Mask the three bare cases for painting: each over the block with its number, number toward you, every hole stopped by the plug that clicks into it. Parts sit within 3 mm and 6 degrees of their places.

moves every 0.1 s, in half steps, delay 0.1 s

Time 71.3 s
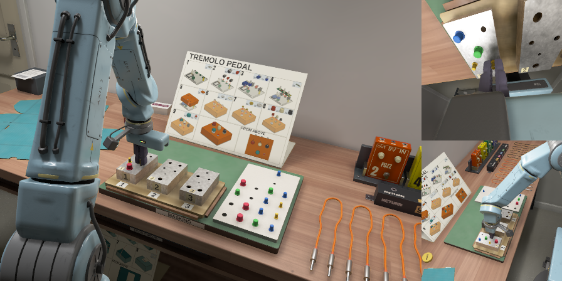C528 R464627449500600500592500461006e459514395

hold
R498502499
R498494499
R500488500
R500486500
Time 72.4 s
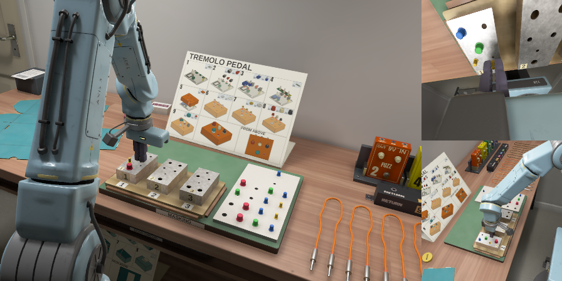C528 R463624449500600500592500461006e459513393

R500516500
R500518500
R500514500
R500508500
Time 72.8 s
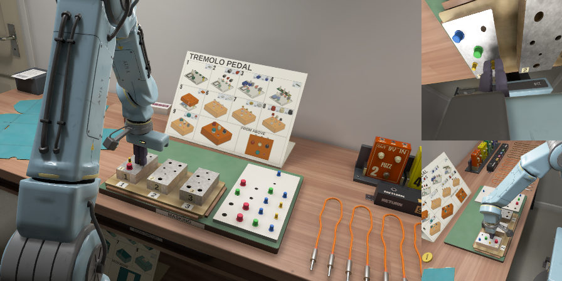C528 R463627449500600500592500461006e459514395

hold
hold
R500512500
R500522500
R502524501
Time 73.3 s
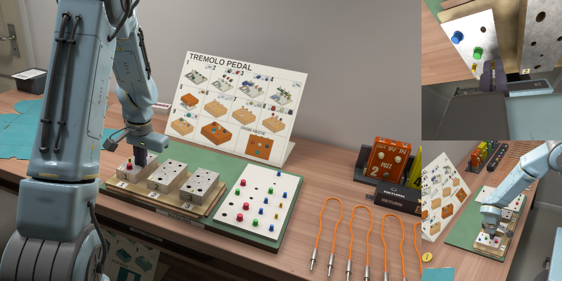C528 R463628449500600500592500461006e459514396

R502522501
R502512501
R502502501
hold
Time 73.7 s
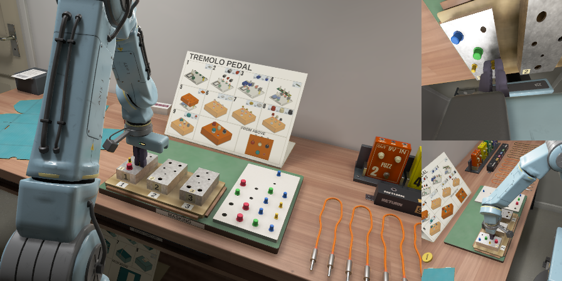C528 R463628449500600500592500461006e459515396

R502500501
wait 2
R502500501500500500510
R502500501500500500508
hold
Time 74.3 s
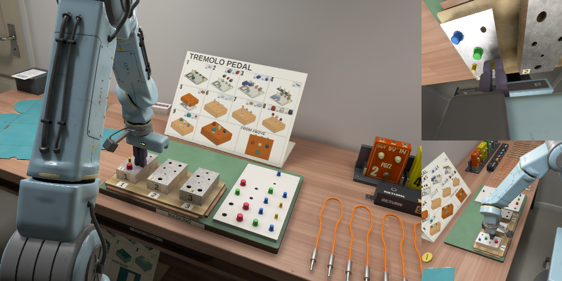C528 R463628449500600500592500461008e459515396

hold
R500492500
R499476502
R511464498
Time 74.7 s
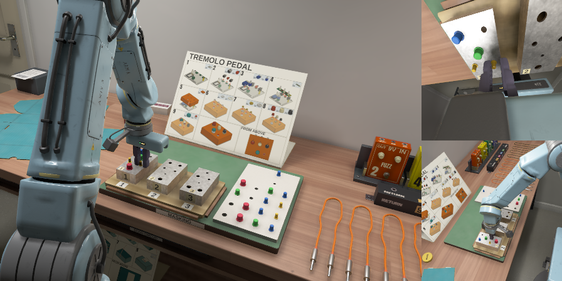C528 R463628449500600499592500461014e459514395

R536468491
R563480483
R584490477
R593498474
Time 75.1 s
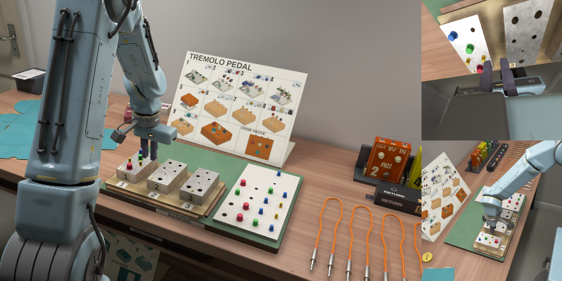C528 R471621448500600500592500461014e462511390

R597500475
R595500475501500498500
R596500476
R595500475
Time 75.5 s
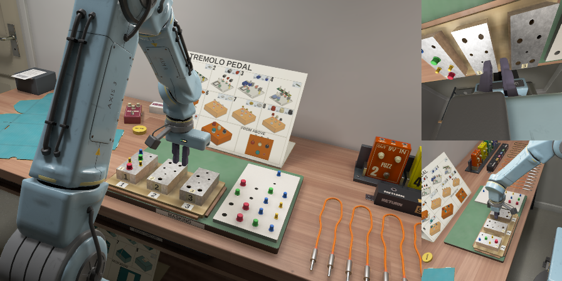C528 R492621442500600500592500461014e471511387

R597500475
R597500475
R595500475e553512490
R595504475
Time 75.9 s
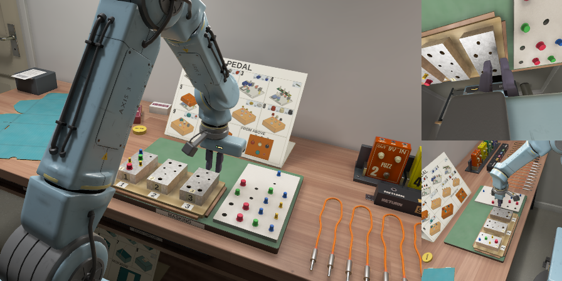C528 R513621436500600500592500461014e481513386

R595512475
R591524477
R582538479
R566542482
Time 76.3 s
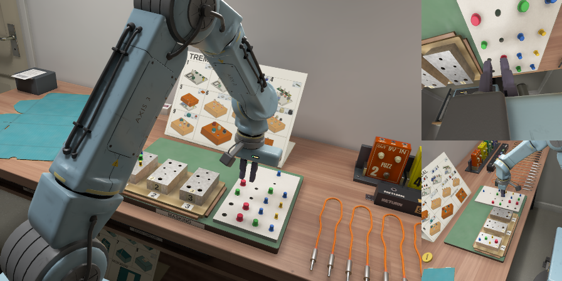C528 R533623431500600500592500461014e493517385

R544536489
R523524494
R511510498
hold
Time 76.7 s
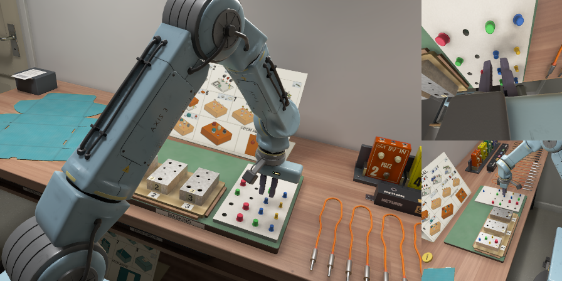C528 R544631428500600500592500461014e502523387

R498500499
hold
hold
hold
R500516500
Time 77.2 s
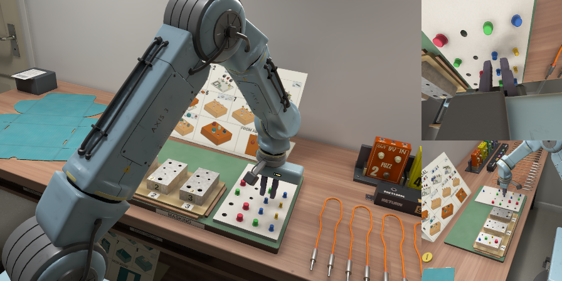C528 R544631428500600500592500461014e502523387

R500532500
R500528500
R500512500500500500486
R501502498
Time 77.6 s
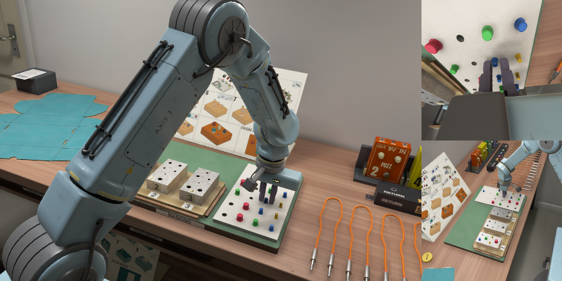C528 R544636428500600500592500461014e503525388

R503500499
hold
hold
R500486500
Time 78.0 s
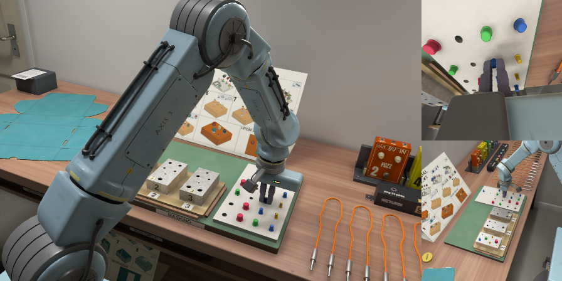C528 R544636428500600500592500461008e504525388

R496470502
R476458510
R455456520
R431462530
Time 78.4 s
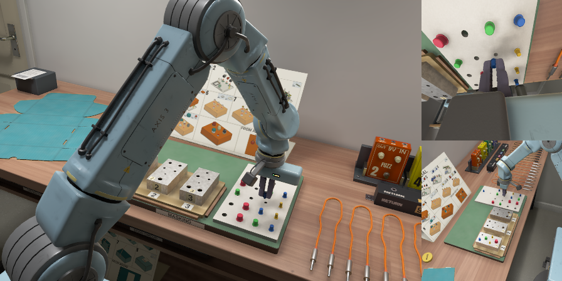C528 R542631429500600500592500461007e500522387

R415470536
R407482540
R407492540
R407500540
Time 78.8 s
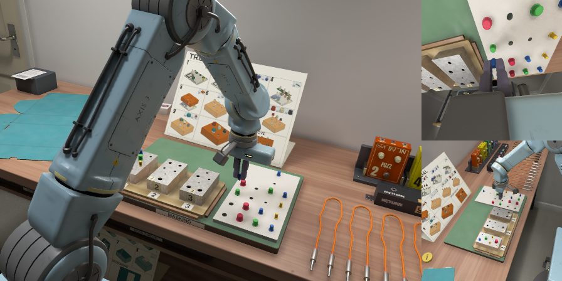C528 R525624436500600500592500461007e489517388

R406500542
R406500542
R406500542
R404500541
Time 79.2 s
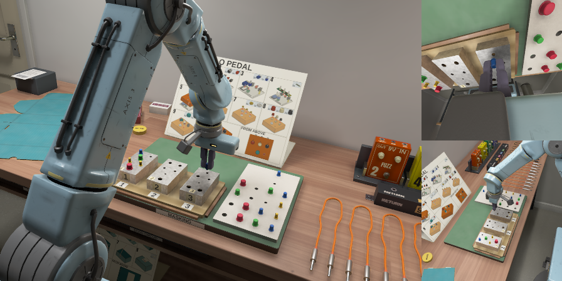C528 R504624445500600500592500461007e479516392

R406500542
R407502540
R411500538
R424500533
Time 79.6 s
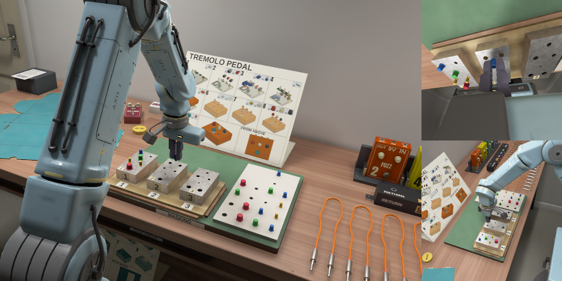C528 R483624455501600500592499461007e469516396

R440502527
R458504519
R472504512
R487502505
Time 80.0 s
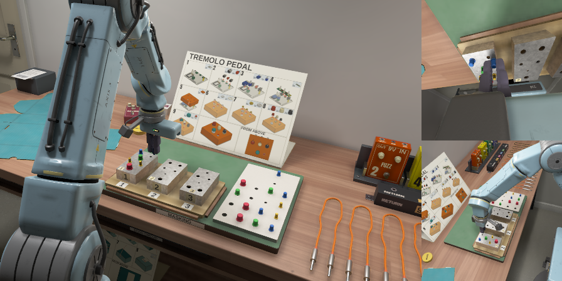C528 R469624461501600500592499461007e462518400

hold
hold
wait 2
R501506498
R501512498
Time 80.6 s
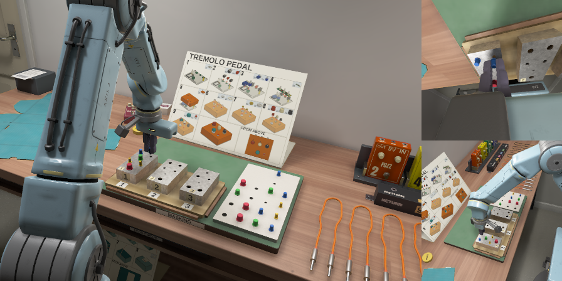C528 R468624461500600500592500461007e461518401

R500514500
R500516500
R500522500
R502528501
